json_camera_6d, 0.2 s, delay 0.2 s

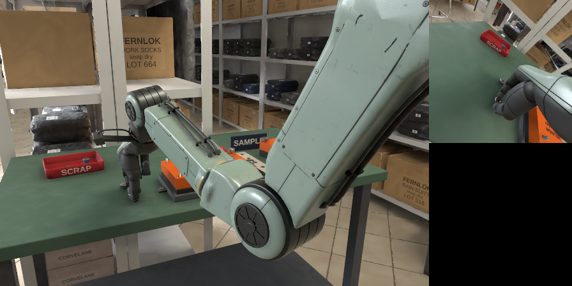R -197 118 832, 0 96 28, -41 -26 87, 5, tips 20 39 148, 21 74 150, 8 52 81, -13 48 73. Base. Camera 367, 0 -96 -28
{"arm": {"position": [-0.197, 0.118, 0.832], "rotation": [-0.912, 0.118, -0.393, -0.411, -0.258, 0.874], "gripper": 0.005, "thumb": [0.020, 0.039, 0.148], "index": [0.021, 0.074, 0.150], "middle": [0.008, 0.052, 0.081], "ring": [-0.013, 0.048, 0.073]}, "base": [0.000, 0.000, 0.000]}

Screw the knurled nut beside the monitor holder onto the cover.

{"arm": {"position": [-0.197, 0.106, 0.828], "rotation": [-0.912, 0.118, -0.393, -0.411, -0.258, 0.874], "gripper": 0.000, "thumb": [0.021, 0.050, 0.145], "index": [0.023, 0.061, 0.146], "middle": [0.008, 0.053, 0.077], "ring": [-0.013, 0.050, 0.068]}, "base": [0.000, 0.000, 0.000]}
